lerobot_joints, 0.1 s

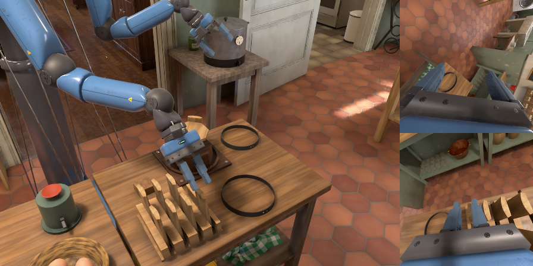R joints 6 18 73 -25 -51 -132, 681 -357 178, 61 -40 -69, -66 -74 -15, 26. L joints 10 -2 118 0 -71 -100, 558 303 281, 70 12 -71, 72 -5 70, 94. Torso joints 831. Base. Camera 864 -917 743, -25 78 -58, 95 30 -1
{"right_j1.pos": 6.4, "right_j2.pos": 18.5, "right_j3.pos": 72.5, "right_j4.pos": -25.3, "right_j5.pos": -50.6, "right_j6.pos": -131.9, "right_grip.pos": 27, "left_j1.pos": 10.5, "left_j2.pos": -1.6, "left_j3.pos": 118.0, "left_j4.pos": 0.4, "left_j5.pos": -71.5, "left_j6.pos": -100.3, "left_grip.pos": 100, "t1.pos": 830.9, "forward.pos": 0.0, "left.pos": 0.0, "turn_left.pos": 0.0}

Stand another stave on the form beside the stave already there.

{"right_j1.pos": 6.3, "right_j2.pos": 18.6, "right_j3.pos": 71.8, "right_j4.pos": -25.8, "right_j5.pos": -50.1, "right_j6.pos": -131.1, "right_grip.pos": 27, "left_j1.pos": 10.4, "left_j2.pos": -1.6, "left_j3.pos": 118.0, "left_j4.pos": 0.3, "left_j5.pos": -71.5, "left_j6.pos": -100.3, "left_grip.pos": 100, "t1.pos": 830.9, "forward.pos": 0.0, "left.pos": 0.1, "turn_left.pos": 0.0}
